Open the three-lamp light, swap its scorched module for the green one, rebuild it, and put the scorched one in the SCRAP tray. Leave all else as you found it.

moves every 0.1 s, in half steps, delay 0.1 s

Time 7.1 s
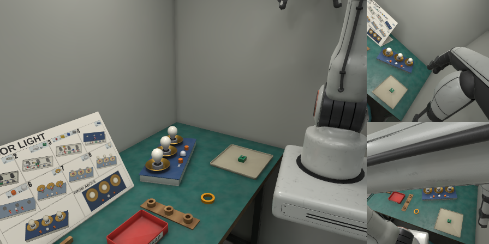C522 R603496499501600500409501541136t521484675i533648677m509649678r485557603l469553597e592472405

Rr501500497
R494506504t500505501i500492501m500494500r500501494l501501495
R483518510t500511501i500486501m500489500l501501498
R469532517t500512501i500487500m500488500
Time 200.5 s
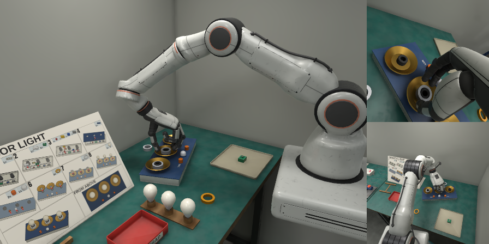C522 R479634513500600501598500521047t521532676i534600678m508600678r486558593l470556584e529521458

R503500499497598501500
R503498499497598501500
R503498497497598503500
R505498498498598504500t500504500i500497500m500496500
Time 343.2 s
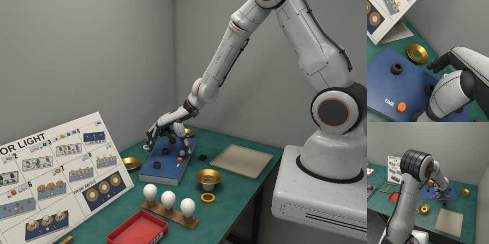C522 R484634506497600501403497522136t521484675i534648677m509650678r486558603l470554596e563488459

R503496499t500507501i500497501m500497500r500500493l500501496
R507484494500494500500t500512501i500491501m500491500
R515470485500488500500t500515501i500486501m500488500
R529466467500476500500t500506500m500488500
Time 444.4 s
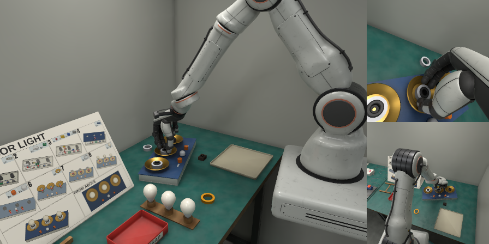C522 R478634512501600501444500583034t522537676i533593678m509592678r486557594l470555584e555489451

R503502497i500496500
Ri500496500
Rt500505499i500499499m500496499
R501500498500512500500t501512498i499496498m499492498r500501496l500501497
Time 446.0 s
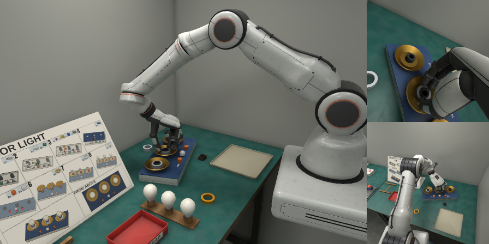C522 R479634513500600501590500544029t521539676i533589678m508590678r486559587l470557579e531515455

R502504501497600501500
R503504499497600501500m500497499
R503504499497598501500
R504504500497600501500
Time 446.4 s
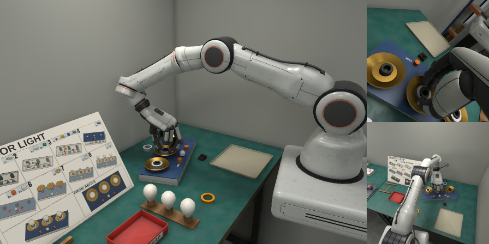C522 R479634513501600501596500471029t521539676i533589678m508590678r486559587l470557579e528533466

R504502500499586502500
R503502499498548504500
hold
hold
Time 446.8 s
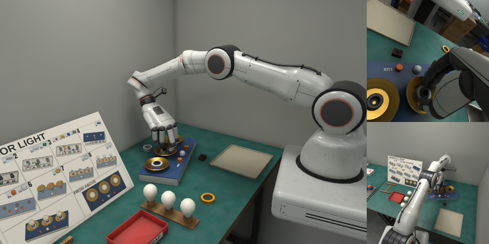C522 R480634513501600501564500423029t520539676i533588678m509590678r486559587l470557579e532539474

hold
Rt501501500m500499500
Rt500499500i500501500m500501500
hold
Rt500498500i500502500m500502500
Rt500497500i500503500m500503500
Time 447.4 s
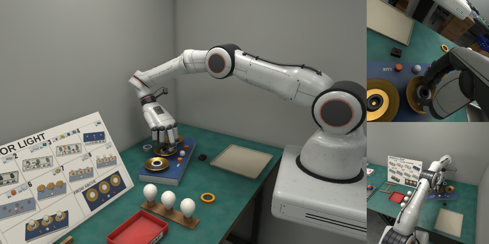C522 R479635513500600500564500423031t520538676i533589678m509591678r486559587l470557579e532538474

Rt500495500i500506500m500506500
Rt501492500i500512500m500511500r500500503l500499502
R503498499500500500500i500509500m500508500
Rt502493501i501506501m500507501r500500503l500500502
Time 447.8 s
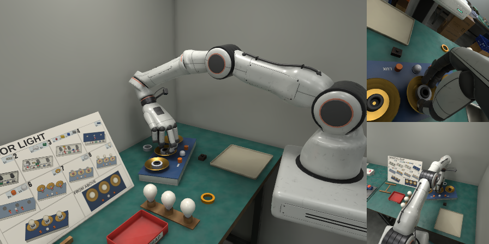C522 R479635513500600500564500423040t520535676i533595677m509596677r486559588l470557580e532538474

R503498499t502494501i501505501m501506501r500500503l500500503
R503476499500498500500t502494501
R502452501500492500500t501493501i501506501m501507502r500499502
R498450504500470500500t500499500i501502500m500501500l501499501
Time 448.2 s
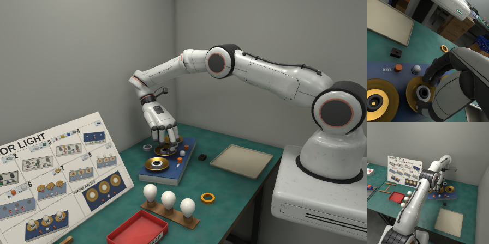C522 R479633513500600500564500423052t522529676i533602678m509603677r486558592l469556583e532537474

R492466508501446498500t499504500i500499500m499498500r500499501
R489480511501434498500
R488488512501432498500m500498500
R488492514503430499500i500499500
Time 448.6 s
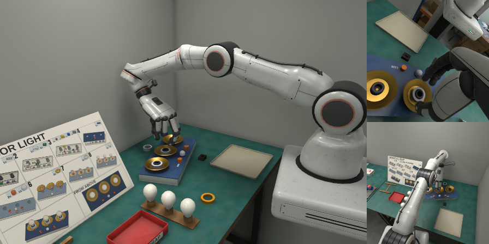C522 R478625515500600500586500450051t521530677i534602678m509603678r486557594l470555585e530536470

R488494512503432499500
R490494513503432499500
R489494515502432501500
R488496514502432501500
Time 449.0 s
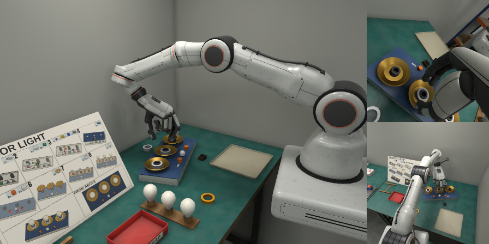C522 R475623518500600500600500500050t521531677i534602678m509602678r486557594l470555585e528530463

R488496514503430499500
R488496512503432499500
R488496514502432501500
R489498515502432501500
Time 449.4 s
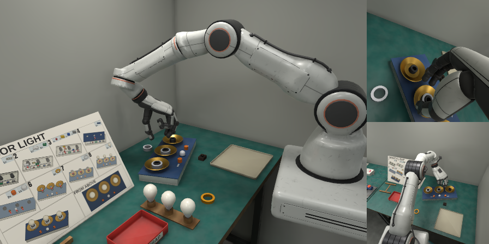C522 R472623521500600500587500550050t521531677i534602678m509602678r486557594l470555585e530518457

R489498515502432501500
R486498518502432501500
R483498521501434503500
R471504533501448503500
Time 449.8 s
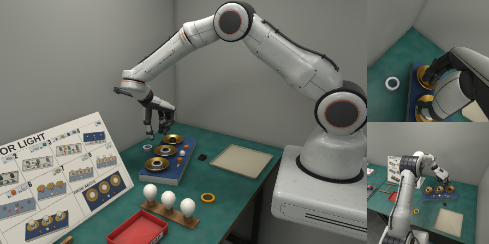C522 R469623525501600500551500586050t521531677i534602678m509602678r486557594l470555585e536507454

R463510547501466503500
R463528547502482501500
R469538539
R482540523501500503500
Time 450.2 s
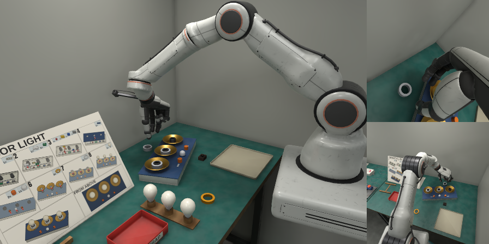C522 R462626534501600500524500597050t521531677i534602678m509602678r486557594l470555585e536509457

R494532510
R499516502
hold
hold
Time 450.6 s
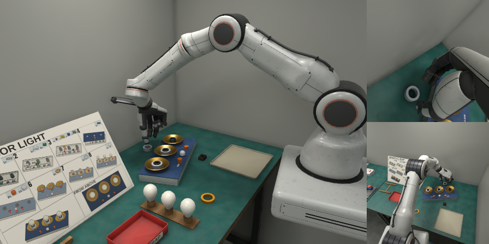C522 R459633537500600500524500597050t521531677i534602678m509602678r486557594l470555585e533515460

hold
R492510503
R482520506
R482528506
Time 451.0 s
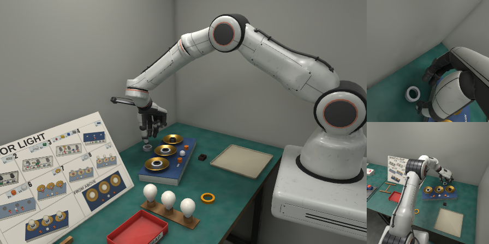C522 R458634538500600500524500597050t521531677i534602678m509602678r486557594l470555585e533516460

R490528504
R497528501
R500526500
R500522500
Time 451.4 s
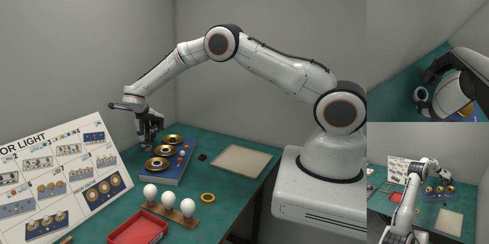C522 R455641538500600500524500597050t521531677i534602678m509602678r486557594l470555585e530523461

R502516501
R503508499
R503500499
hold
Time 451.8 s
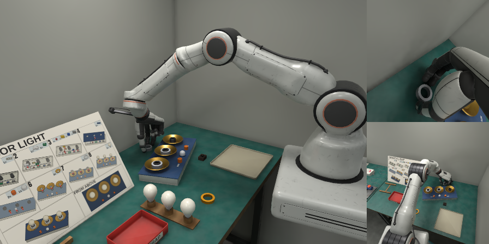C522 R455645539500600500524500597050t521531677i534602678m509602678r486557594l470555585e529525462

Rt500503500i500497500m500497500
Rt500505500i500495500m500495500
Rt500505500i500495500m500495500
Rt500505500i500495500m500495500
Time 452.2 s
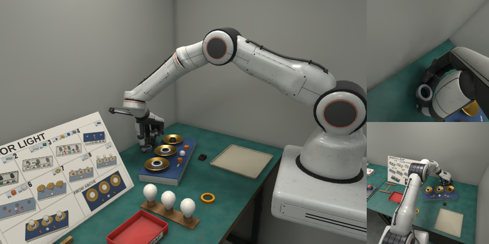C522 R455645538500600500524500597042t521534677i534598678m509598678r486557594l470555585e529525462

Rt500504500i500495500m500495500
Rt500504500i500495500m500495500
Rt500499500i500494500m500501500
Rt500504499i500498499m500498499
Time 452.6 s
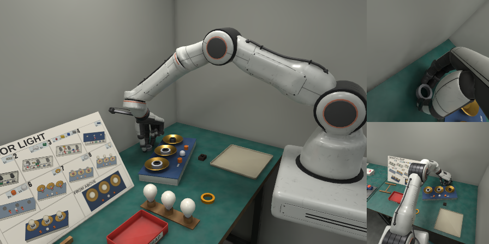C522 R455645538500600500524500597036t521537677i534592678m509594678r486557594l470555585e529525462

Rt501512497i499496498m500495498r499500497l500501498
Rt501517496i499495498m499493498r500500496l501500496
Rt501515497r500500496l501501496
Rt501513497r500500496l501501496
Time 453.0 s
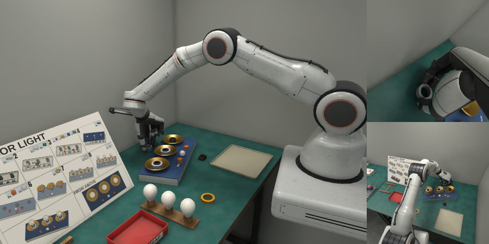C522 R455645538500600500524500597033t522538676i534592678m509594678r486557590l470556582e529525462

Rm500493498r500500496l501501496
Rr500501496
Rr500501496l500501497
Rr499501496l500501497
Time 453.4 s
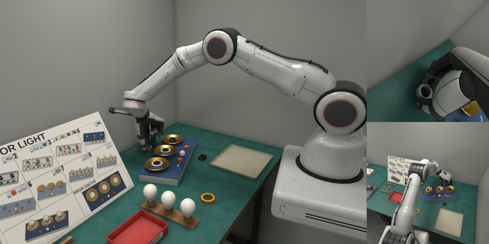C522 R455645538500600500524500597033t522539676i534592678m509594678r486558585l470557577e529525462

R500490500
R502482501r499501497l500501497
R503474499
R505470498500498500500
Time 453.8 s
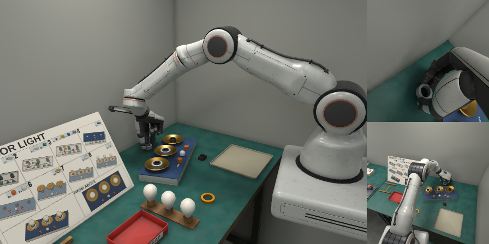C522 R455642539500600500524500597033t522539676i534592678m509594678r486558581l469558573e529524461

R509448499500486500500t500512497r500502498l500501499
R521426502500472500500
R550424505500458500500t500513497i499493498r500502499
R577442508500450500500t500516496i498492498m500491497
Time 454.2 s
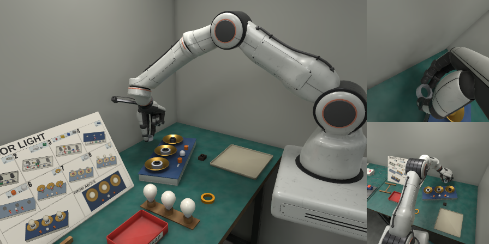C522 R458630539500600501509499600033t522539676i534592678m509594678r486560579l469560572e535514460

R593466510498448499500t501518496i498491498
R600484509498448499500
R590496507499456502500
R576498505499466502500m500490496
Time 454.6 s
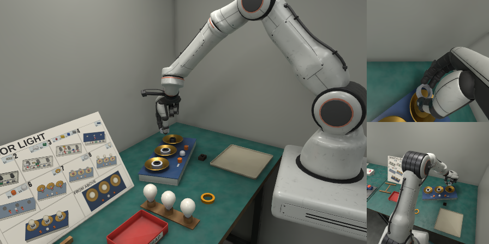C522 R478624541500600501470500595033t521539677i534592678m509594678r486561579l469560572e553495459

R557500504498478499500
R542500504498488499500
R523500501500494500500
R509498499
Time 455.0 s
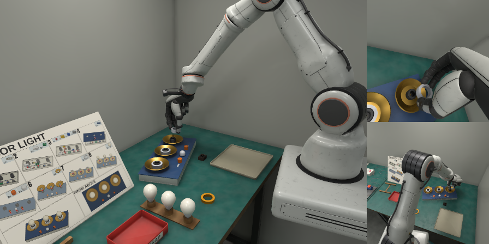C522 R489624542500600500456500590033t521539677i534591678m509593678r486561579l469560572e562489460

hold
hold
R489510491498502499500
R478520486
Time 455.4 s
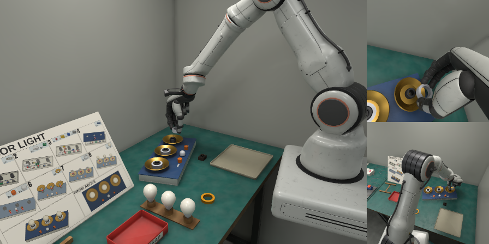C522 R489624542500600500455500590033t521539677i534591678m509593678r486561579l469560572e562489460

R478526486499500502500
R484526491
R495526496
R499522497
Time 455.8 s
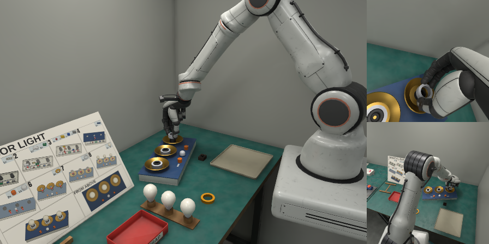C522 R485630539500600499456501590033t521539677i534591678m509593678r486561579l469560572e558492462

R501518498
R500512500503500499500
hold
R500500500t500519495m500492497
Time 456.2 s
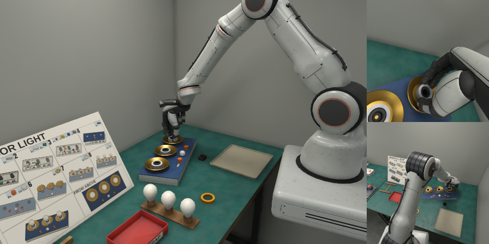C522 R485634539500600500456500590033t521538677i533591678m509593677r486561579l469560572e556494463

hold
hold
R502500501500538500500
R501500503500578500500
R501500503503592499500
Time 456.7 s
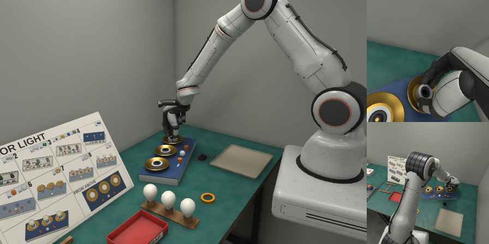C522 R485634539500600500466500594033t521538677i534591678m509593677r486561579l469560572e554495462

R502500501501594498500
R502500501501592498500
R502500501501592498500
R502500501499592497500
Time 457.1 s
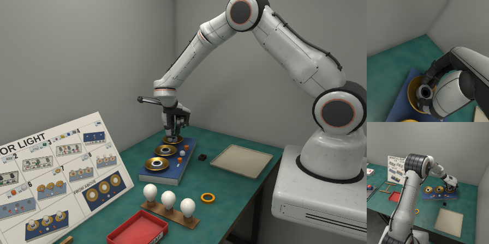C522 R484634540499600500535500594033t520538677i533590678m509593677r486561579l469560572e544504461

R502500501498594499500
R503500499498588499500
R503500499498580499500t504520495i499494498
R503500499498572499500
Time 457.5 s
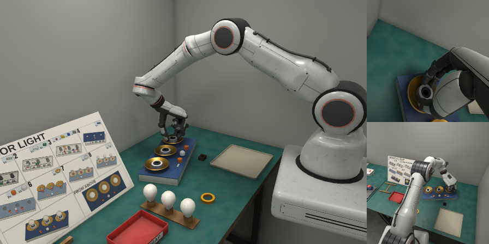C522 R485634541500600501586500550033t519538677i533590678m509594677r486561579l469560572e534521467

R503500499497560501500
R503500499497554501500
R503500499498546499500t502512497i499495498m500494498
R501500498500528500500t500503500i500499500m500498500
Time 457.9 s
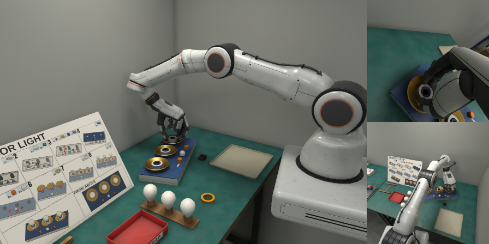C522 R485634541500600501600500504033t520539676i534591678m509594678r486561579l469560572e531540474

R501498498t500499500i500501500m500501500
R503494499t500498500i500501500m500501500
R502492501497492501500t500498500i500502500m500501500
R500494500499472502500t500498500i500502500m500502500
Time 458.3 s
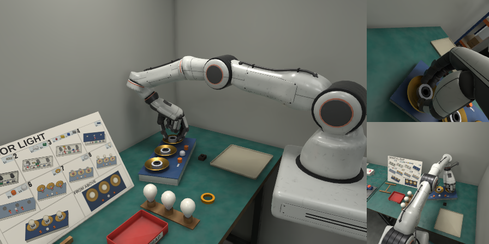C522 R485634541501600501600500492036t519537677i534593678m509596678r486561579l469560572e531547475

R501496498500454500500t501496500i500506500m500505500r500499502l500499502
R502496496500446500500m500505499r500496505l501496504
R502496496500436500500t501498500i500504500m500503500r500498508l500498506
R502496496502426501500t501499500m500499500r500499505l502497506
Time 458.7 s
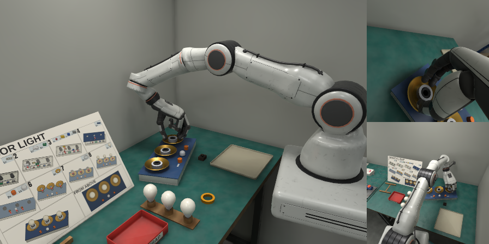C522 R485634541500600500598500521045t520533677i534598678m509601678r486559582l469558574e532533472

R500496496502420501500i500502500r500500503l501499507
R499496497502412501500m500499500r500500503l501499506
R501498498502410501500r500500503
R502498496502408501500r500500503
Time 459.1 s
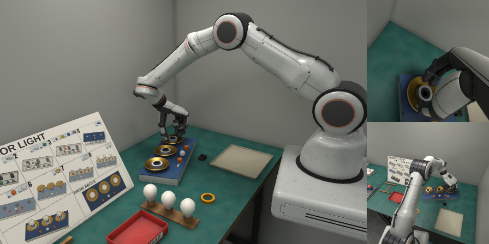C522 R485634541500600500568500574046t521533677i534600678m509600678r486558588l470555583e538513464

R502498496500408500500r500500503
R502498496500410500500i500501501r500500503
R503498497502408501500t500505500i500497501m500495500
R503498497501408503500i500496500
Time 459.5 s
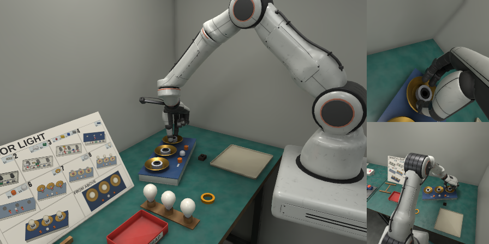C522 R484634540501600500504500600046t521533677i534599678m509600678r486558592l470555584e549499461

R503500497499430502500t500505500i500494500m500495500
R504502500499468502500t500499500i500494500m500495500
R502504501i500495500m500495500
Ri500494500m501500500
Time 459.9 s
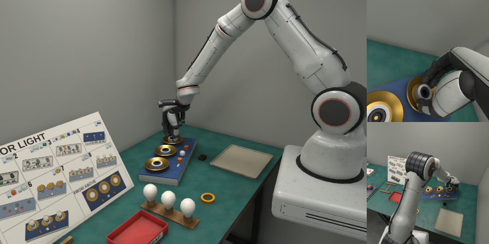C522 R485634539501600500456500590037t522536677i534593678m509594678r486558593l470555584e556495463

Rt500504499i500498499m500499499
Rt501512498i499496499m500496498r500500498l500501498
Rt501518496i499493497m499492497r500500496l501501496
R502498501500508500500t501514497i499494498m499493498r500500496
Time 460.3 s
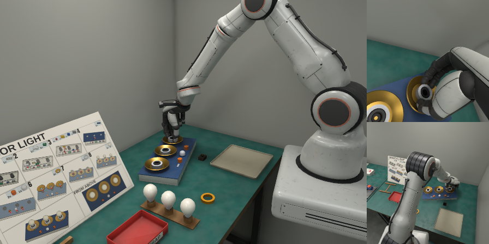C522 R485635540500600500456500590035t522536676i534591678m509593678r486558593l470555584e556495463

R501498503500542500500i499493498r500500496l501501496
R501498503500576500500i499494498r500500496l501501497
R499498502502590501500t500515496m500494498r500501496l501501497
R500498500503592499500t501517496i499493498r500501496l500501497
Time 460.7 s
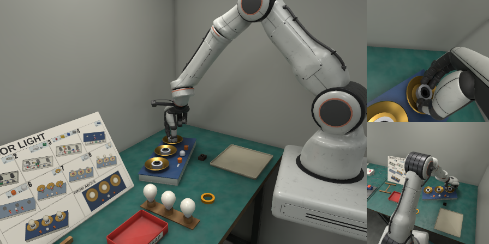C522 R485635540500600499484500599033t522536676i534590678m508591677r486558587l470557579e552497462

R500498500501594498500t502520495m500493497r499501496l500501497
R501498503498594499500r499501496l500501497
R501498503498592499500t502519496r499501496l500501497
R499498502501590498500
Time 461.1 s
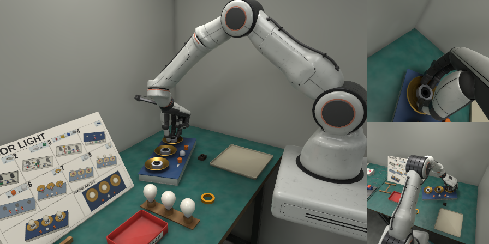C522 R485635540499600500553500585033t521536676i534590677m508591677r486559582l470558575e541508462

R500498500501586498500r500502498l500501498
R502498501498582499500
R502498501497570501500
R502498501499558502500
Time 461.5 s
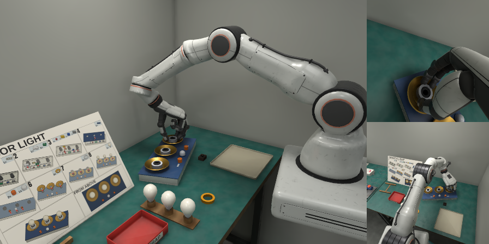C522 R485635541500600501594500535033t520537676i534590678m508593677r486560579l469560572e533527469

R502498501500552500500
R501498503498544499500t502511498i499494499m500494498
R499498502499526502500t500503500i500499500m500498500
R500496500t500499500i500501500m500501500
